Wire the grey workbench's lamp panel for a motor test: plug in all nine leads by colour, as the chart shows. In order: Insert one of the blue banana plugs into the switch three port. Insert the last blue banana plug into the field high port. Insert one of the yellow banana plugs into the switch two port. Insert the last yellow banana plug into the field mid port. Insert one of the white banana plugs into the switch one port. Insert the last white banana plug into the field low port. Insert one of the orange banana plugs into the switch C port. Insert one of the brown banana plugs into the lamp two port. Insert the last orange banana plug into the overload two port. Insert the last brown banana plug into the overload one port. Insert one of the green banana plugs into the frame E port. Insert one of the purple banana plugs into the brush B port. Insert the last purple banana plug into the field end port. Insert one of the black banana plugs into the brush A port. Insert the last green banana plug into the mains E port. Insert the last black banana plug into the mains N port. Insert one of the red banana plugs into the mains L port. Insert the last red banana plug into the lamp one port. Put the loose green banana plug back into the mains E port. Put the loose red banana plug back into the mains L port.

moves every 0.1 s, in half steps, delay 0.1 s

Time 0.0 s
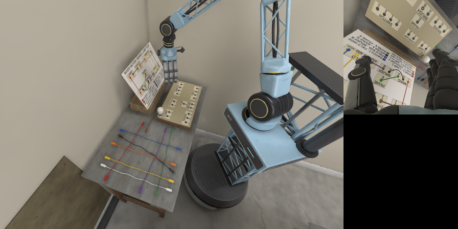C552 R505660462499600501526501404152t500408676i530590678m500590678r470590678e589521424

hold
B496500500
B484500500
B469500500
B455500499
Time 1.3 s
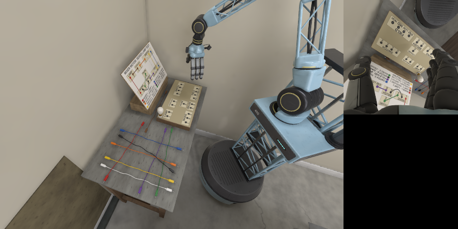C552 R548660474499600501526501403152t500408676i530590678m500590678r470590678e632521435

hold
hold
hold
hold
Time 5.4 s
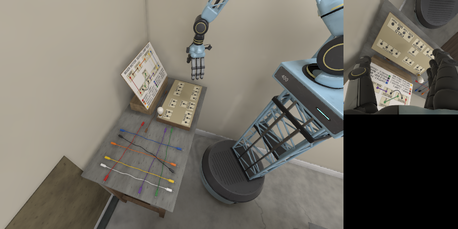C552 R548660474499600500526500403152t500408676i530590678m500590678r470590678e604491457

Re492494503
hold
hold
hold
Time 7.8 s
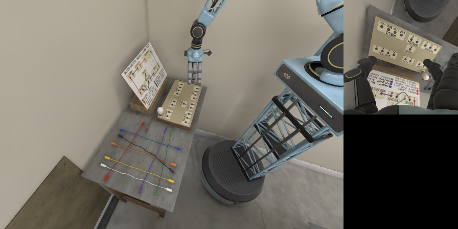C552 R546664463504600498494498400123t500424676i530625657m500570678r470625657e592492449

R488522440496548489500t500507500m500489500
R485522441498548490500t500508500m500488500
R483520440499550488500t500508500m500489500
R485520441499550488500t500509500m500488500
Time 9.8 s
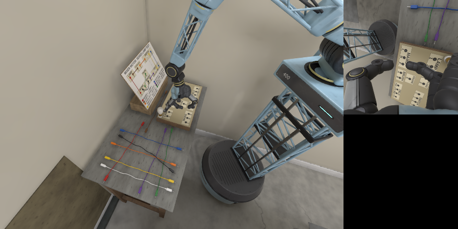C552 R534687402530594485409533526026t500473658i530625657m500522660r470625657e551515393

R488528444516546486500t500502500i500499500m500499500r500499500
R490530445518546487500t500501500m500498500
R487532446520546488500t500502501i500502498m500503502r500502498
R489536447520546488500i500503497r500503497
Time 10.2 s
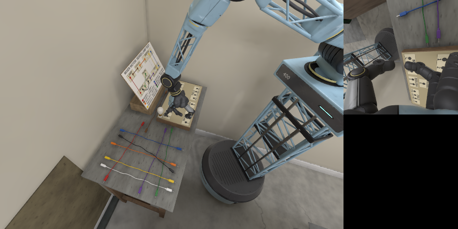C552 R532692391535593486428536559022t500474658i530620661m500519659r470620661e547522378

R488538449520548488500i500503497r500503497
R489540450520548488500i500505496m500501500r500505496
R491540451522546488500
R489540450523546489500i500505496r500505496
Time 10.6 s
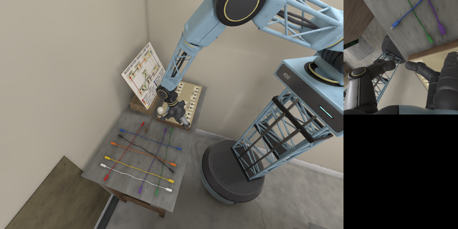C552 R530700380538591487456530584022t500476658i530621661m500521660r470621661e545533364

R489540450525546490500i500504497r500504497
R490540453525546490500i500502498r500502498
R492542453525546490500e504556426
R492544458524546492500e506558431
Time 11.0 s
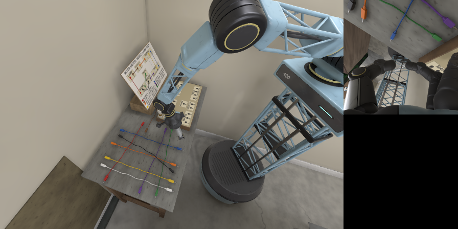C552 R529708371541591490488516598022t500476658i530624658m500521660r470624658e545544349

R491544460524542492500i500502498r500502498
R491542464523536494500
R495536470518528496500
R497532479513522497500
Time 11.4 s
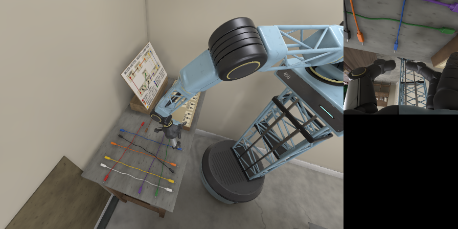C552 R527717363543590494517499599022t500476658i530623659m500521660r470623659e547556337

R498524490508514497500
R498516495504506500500
R497508496
hold
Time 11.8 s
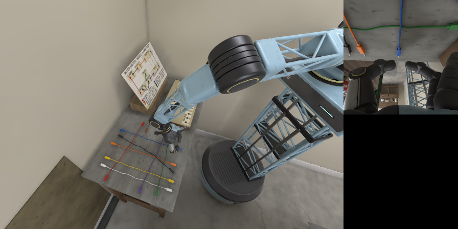C552 R527722360544590495525493596022t500476658i530623659m500521660r470623659e548560335

hold
hold
hold
hold
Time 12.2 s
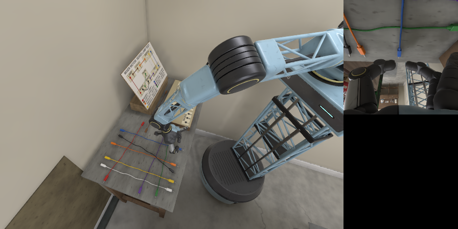C552 R527722360543590495525494597022t500476658i530623659m500521660r470623659e548560336

hold
R503510499500502500500
R503524499
R504538500501502498500
R503544499500502500500
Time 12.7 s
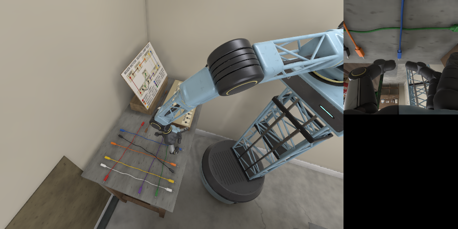C552 R527726360544590494526493596022t500476658i530623659m500521660r470623659e547564336

R503542499500502500500
R502532501
R500520500
R500512500
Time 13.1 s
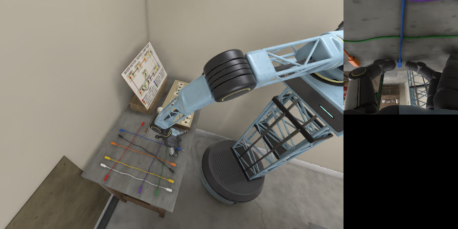C552 R528733360544590494527493596022t500476658i530623658m500521660r470623659e547570337

R498506499i500502498
Ri500502498
Ri500502498
Ri500503497
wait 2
R499506502t500502501i500501499m500496500r500502498
Rt500504501m500495500
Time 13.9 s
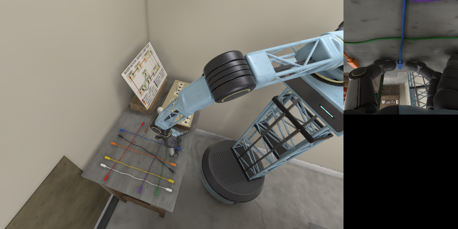C552 R528733360544590494527493596021t500477657i530624657m500521660r470623659e547571337

Rm500495500
Rt500503501m500495500
Rt500503501m500495500
Rm500495500
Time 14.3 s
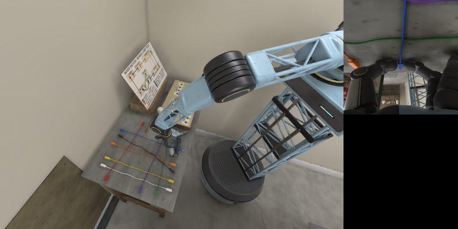C552 R528733360543590494527493596012t500480657i530624657m500515660r470622659e547571337

Rt500503501m500495500
Rt500500499i500499500m500497498r500502498
Rt500503498i500497503m500493495r500499501
Rt500506497i500493506m500488492r500495504
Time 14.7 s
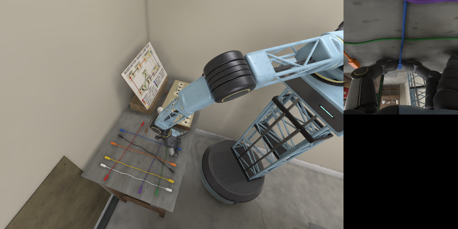C552 R528733360543590494527493596009t500481657i530624658m500513661r470622660e547571337

Rt500507497i500490508r500492506
Rt500508497i500489509m500488494r500491507
R503500499i500488509r500492506
R501492498i500488509r500492505
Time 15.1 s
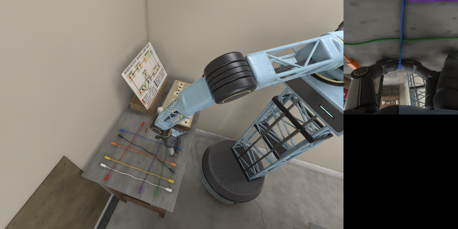C552 R528733361544590496527491596006t500482657i530620661m500512659r470614666e548571336

R501478498
R501466498r500496503
R501458498r500494504
R500456500t500505498i500501499m500491496r500494503
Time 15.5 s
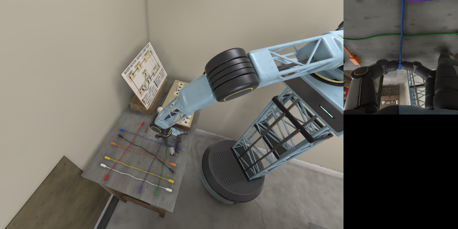C552 R528728360544590495527492596006t500482657i530605672m500512660r470607671e547564336

R500470500t500502499m500495498r500501499
R500488500
Rt500503499i500505497m500494497
hold
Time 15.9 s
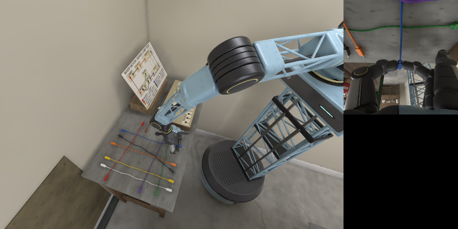C552 R528723360543590494527493596007t500482657i530602674m500512660r470602674e547561336

hold
hold
R492492503
R484480505501500503500
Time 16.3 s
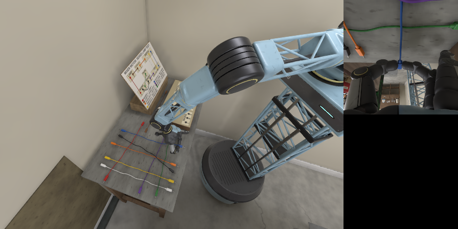C552 R528723360544590494527493596007t500481657i530607671m500512660r470603674e547561336

R468462511501502507500
R454446515502502510500e504456496
R436426521503502513500e505444498
R426414523504502513500
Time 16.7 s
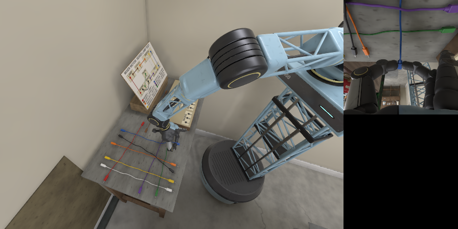C552 R520715362539592494528494596007t500481657i530607671m500512660r470603674e548552336

R417406527506504514500
R414402528505504516500
R414402528505504516500
R416402529505504516500
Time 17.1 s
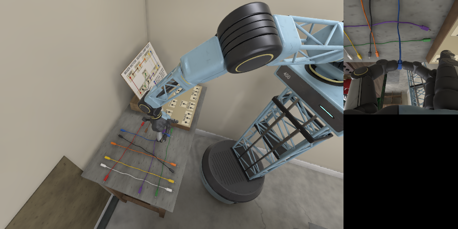C552 R503696367528596496532494595007t500481657i530607671m500512660r470603674e549539338

R416402529506504514500t500504498
R414402528505502516500
R413402526505502516500
R417402527505504516500e510464503
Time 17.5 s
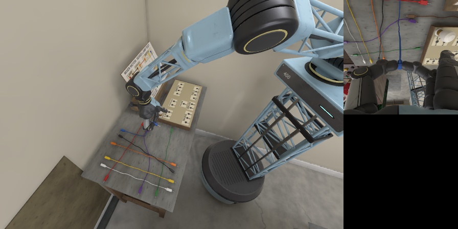C552 R485676373517598499534495594007t500482657i530607671m500512660r470603674e551529340

R414402528505504516500
R417402527507504517500
R423400528507504517500
R435398526507504517500
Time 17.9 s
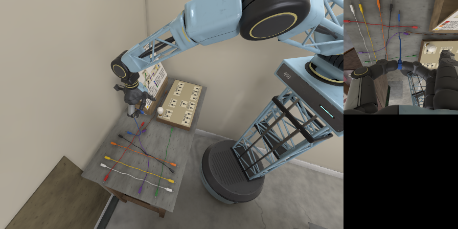C552 R467655378506600503538495592007t500482657i530607671m500512660r470603674e553522342

R462402521507504517500
R495410513509504518500
R539426502508504520500
R574442495508504520500
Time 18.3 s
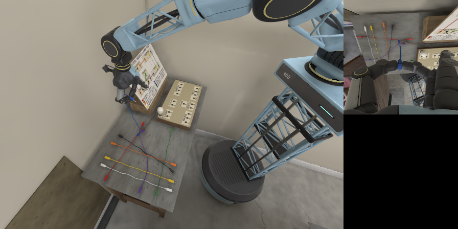C552 R461636382494600507541496591007t500482657i530607671m500512660r470603674e561508339

R605462488509504518500
R620478484510506516500t500505497m500492496e589408449
R633488480509506513500t500506497m500491495e592414455
R641490479509506513500t500507496m500490494e595416467
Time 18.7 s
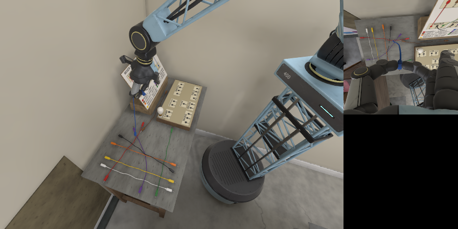C552 R482629380481597512544497590007t500482657i530607671m500512660r470603674e579487331

R643488483509504513500t500508496m500488494e594414483
R640488488509504513500
R633488502511504514500t500508496m500487494
R624490520511506514500
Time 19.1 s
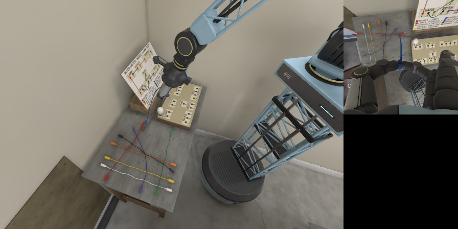C552 R510626378470594518547498588006t500482657i530607671m500512660r470603674e597470333

R599492539507506513500m500488494
R573494550506504510500
R555498555505502507500m500487493e515468581
R547500557506502505500t500506497m500491495
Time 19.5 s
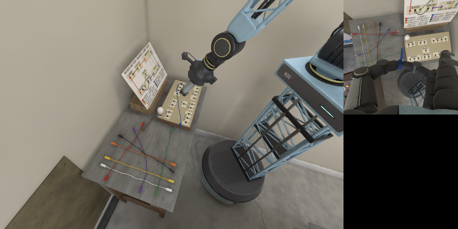C552 R529624386462589524550498587006t500482657i530607671m500512660r470603674e603459351

R539500565505504507500m500490495e500488563
R532502574505504507500m500491495e490494560
R527508588506504510500t500505498m500492496e482502554
R524518599508504511500m500493497e463516546
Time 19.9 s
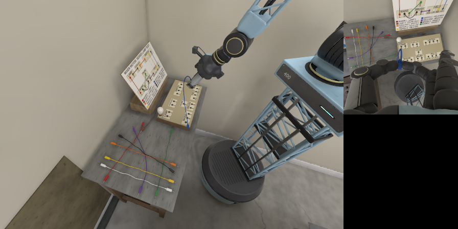C552 R536624400458586528551498586006t500482657i530607671m500512660r470603674e602457363

R522526607509504513500m500491496e447532543
R519538608509504513500t500506497m500490495e430544550
R517548605509504513500t500508496m500488493e420556560
R517558594509504513500m500487493e411570565
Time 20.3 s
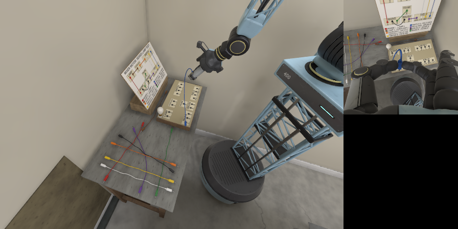C552 R539630422451580533554498584006t500482657i530607671m500512661r470603674e589465374

R522568585509504513500e405584564
R525574580509504513500e402598565
R522576576510504512500e407606565
R522576572508504511500e417612563
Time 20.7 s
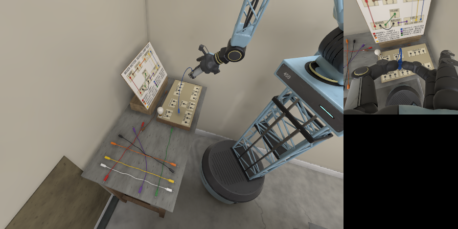C552 R542644439445574538556499583006t500482657i530607671m500512661r470603674e570483387

R518574572508504511500e425616563
R513574576509504513500e433622567
R506576581511504514500t500507496m500489494
R500580589512504513500t500508496m500488493
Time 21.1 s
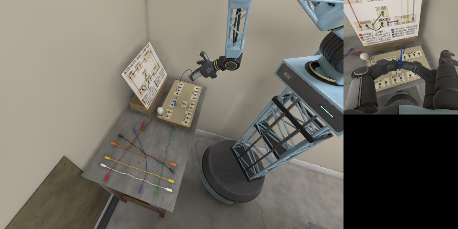C552 R545659454440567543558500581006t500482657i530607671m500512661r470603674e556507400

R492582597512504513500m500487493
R488582599511506514500e473628571
R486584603511506514500e480628566
R484584602512504513500e491626567
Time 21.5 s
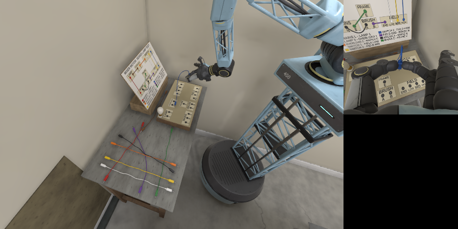C552 R542675473435558549561500580006t500482657i530607671m500512661r470603674e549532415

R484584602512504513500e500622567
R486582598512506513500e507620562
R488580590512506513500e510614552
R488574572509504509500e511602539
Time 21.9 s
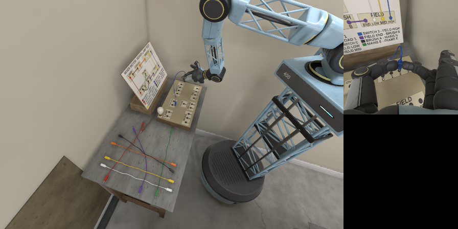C552 R538692494432548555563500578006t500482657i530607671m500512661r470603674e550556428

R492566556508502506500
R494552535504502504500
R497538519
R496524507
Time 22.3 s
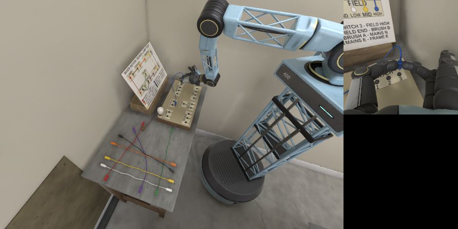C552 R537705504430543557564501577006t500482657i530607671m500512661r470603674e552570433

R499514502t500506497m500491495
R500506500t500504498m500494497
R500502500
R500500500
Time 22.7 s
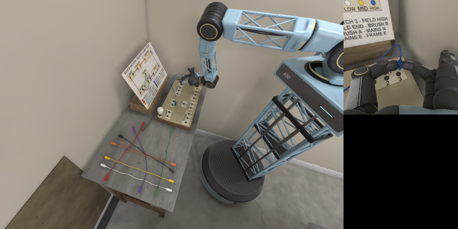C552 R536708504430543558564500577007t500482657i530607671m500512661r470603674e553572433

hold
R501500498
R502508496
R504516493501500498500
R502520492
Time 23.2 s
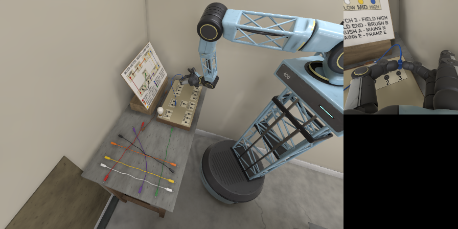C552 R537709504431543558564500577007t500482657i530607671m500512661r470603674e553573433

R501520494
R498516499
R497514501
R497512501e497512492
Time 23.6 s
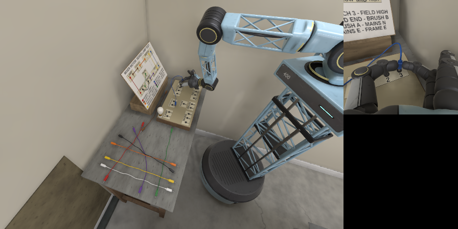C552 R536713503431543558564500577007t500482657i530607671m500512661r470603674e553576433

R501510498e497512492
Re498508495
hold
R500500500
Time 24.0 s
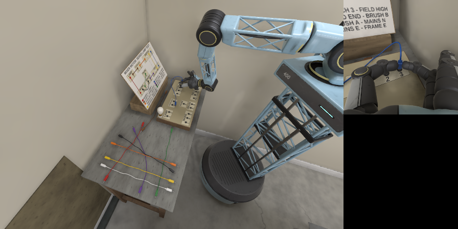C552 R537714503431543558564500577007t500482657i530607671m500512661r470603674e553578432

hold
hold
R500508500
R500514500
Rm500493496
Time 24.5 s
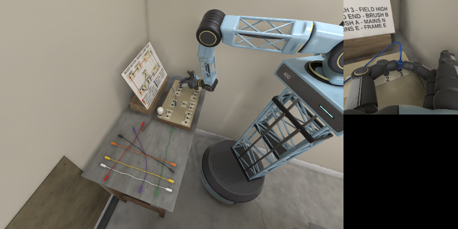C552 R537715503431543558564500577007t500482657i530607671m500512661r470603674e553579432

R498508499t500505498m500492496
Rt500505497m500491495
Rt500506497m500490495
Rt500507496m500489494
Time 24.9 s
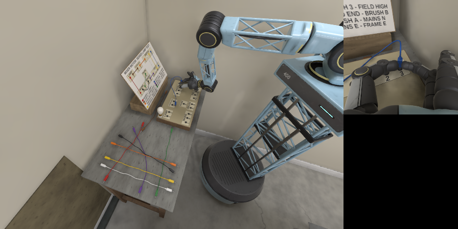C552 R536716503431543558564500577005t500483657i530607671m500511660r470603674e553579432

Rm500487493
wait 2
R503504499
R505504498
R505508498
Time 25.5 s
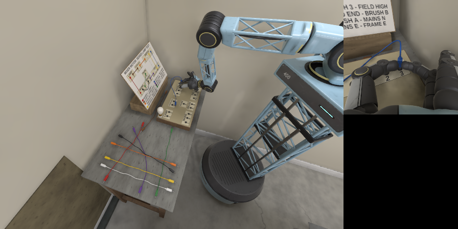C552 R537716503431543558564500577005t500483657i530607671m500511660r470603674e553579432

R503510499
hold
R500508500
hold
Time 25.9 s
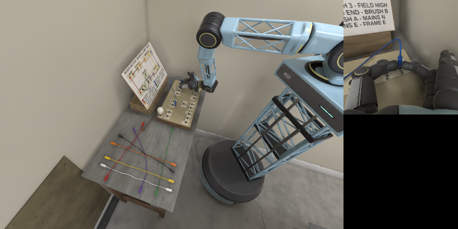C552 R537717503431543558564500577005t500483657i530607671m500511660r470603674e553580433

hold
hold
hold
R502502496
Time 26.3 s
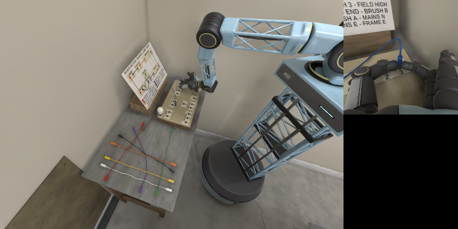C552 R537717503431543558564500577005t500483657i530607671m500511660r470603674e553581433

R504504496
R504504496
R504506496
R504508496
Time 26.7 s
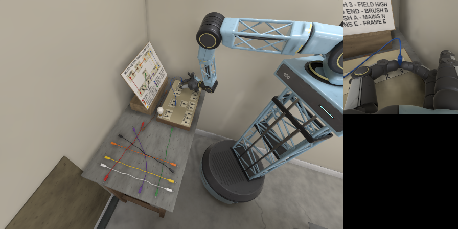C552 R538717502431543558564500577005t500483657i530607671m500511660r470603674e553581433

R504510497
hold
R500506500
hold
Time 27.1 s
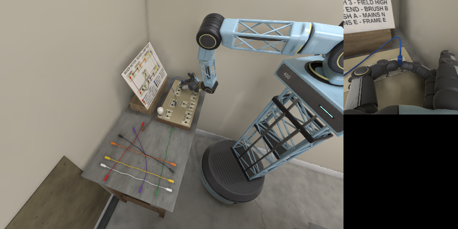C552 R538718502431543558564499577005t500483657i530607671m500511660r470603673e553582433

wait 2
R500500500t500504498m500494497r500501500
R500494500t500500501m500499500
R496480503501500498500t500499500m500501500
R493466505501500494500
R487466509500500491500t500498500m500502500r500498501
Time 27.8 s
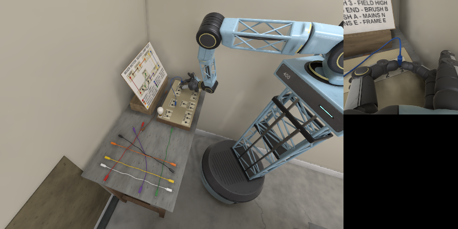C552 R537716503431544558564499577005t500482658i530607671m500511660r470603673e553578432

R481476511500500491500t500498500i500501499m500503500r500499501
R487490507t500495500i500502499m500505500r500501500
Rt500497500i500507495m500506500r500509494
Rt500499500i500506496m500504500r500510493
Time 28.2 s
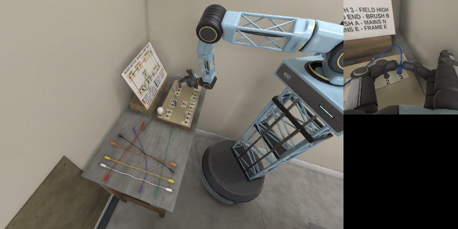C552 R535712504434547558564495577012t500479658i530607671m500515660r470604673e552573431

R500500500t500501500i500511491r500515489
Ri500511491
hold
Ri500509492
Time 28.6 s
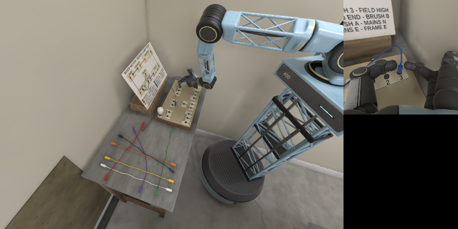C552 R535712504434547558564495577015t500479658i530616665m500518660r470614666e552573431

Ri500508493r500505496
Rt500502500i500508492m500498500r500509492
Rt500505500i500508493m500495500
R500498500m500495500
